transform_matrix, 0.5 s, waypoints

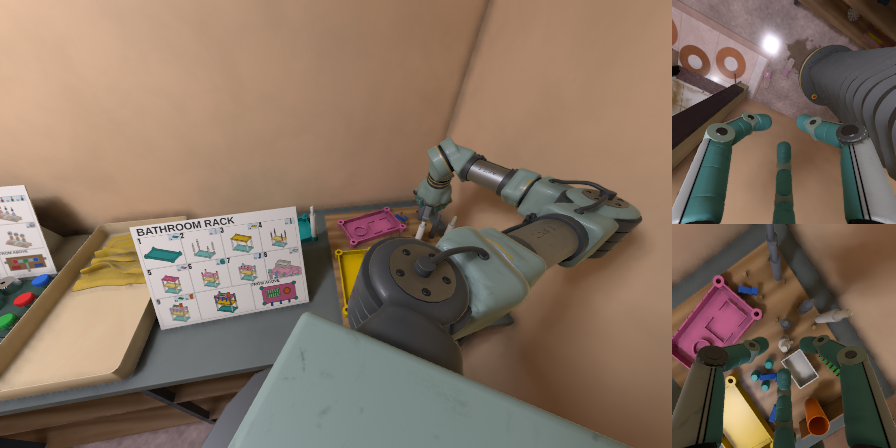R 14 -749 188, -1 -35 -94, -84 51 -18, 41, tips 0 -29 146, 25 14 146, -25 15 147. L 299 324 361, 0 0 -100, 0 -100 0, 34, tips 0 25 146, 21 -12 147, -21 -12 147. Base. Head -67 43. Camera 54 -77 678, 29 -68 -68, -92 -39 0
right matrix: -0.536 -0.844 -0.014 0.014 -0.787 0.505 -0.353 -0.749 0.305 -0.178 -0.935 0.188; gripper: 0.041; thumb: 0.000 -0.029 0.146; index: 0.025 0.014 0.146; middle: -0.025 0.015 0.147
left matrix: 1.000 0.001 -0.002 0.299 0.001 -1.000 -0.001 0.324 -0.002 0.001 -1.000 0.361; gripper: 0.034; thumb: 0.000 0.025 0.146; index: 0.021 -0.012 0.147; middle: -0.021 -0.012 0.147
base: 0.000 0.000 0.000
head: -1.166 0.745

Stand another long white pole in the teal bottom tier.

right matrix: -0.533 -0.846 -0.019 0.014 -0.785 0.503 -0.363 -0.750 0.316 -0.178 -0.932 0.099; thumb: 0.000 -0.028 0.146
left matrix: 1.000 0.001 -0.003 0.299 0.001 -1.000 0.000 0.324 -0.003 0.000 -1.000 0.361; thumb: 0.000 0.025 0.147; index: 0.022 -0.012 0.147; middle: -0.022 -0.012 0.147
